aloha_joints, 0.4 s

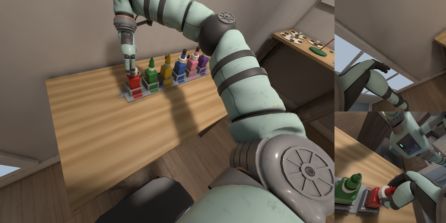R joints 111 51 -84 62 -96 137 15, 565 -172 119, 0 -1 -100, -89 45 0, 28, tips 14 20 104, 18 61 105, 4 60 105. L joints 117 115 -61 120 131 -112 87, 442 388 284, 0 0 -100, -95 -30 0, 81, tips 13 10 103, 18 -89 104, 3 -90 105. Torso joints 119. Base. Camera 217 -46 406, 38 -41 -83, -53 -83 17
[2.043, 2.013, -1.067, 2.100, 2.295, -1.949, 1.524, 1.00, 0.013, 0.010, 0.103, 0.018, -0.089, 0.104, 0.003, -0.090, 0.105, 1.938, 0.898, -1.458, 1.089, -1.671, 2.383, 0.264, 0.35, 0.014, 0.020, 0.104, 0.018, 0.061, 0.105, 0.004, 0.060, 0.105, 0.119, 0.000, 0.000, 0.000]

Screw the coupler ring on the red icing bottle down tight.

[2.043, 2.012, -1.066, 2.100, 2.295, -1.950, 1.524, 1.00, 0.013, 0.010, 0.103, 0.018, -0.089, 0.104, 0.003, -0.090, 0.105, 1.645, 1.131, -1.038, 1.449, -1.500, 1.747, 1.483, 0.17, 0.017, 0.037, 0.099, 0.017, 0.048, 0.102, 0.004, 0.055, 0.104, 0.119, 0.000, 0.000, 0.000]
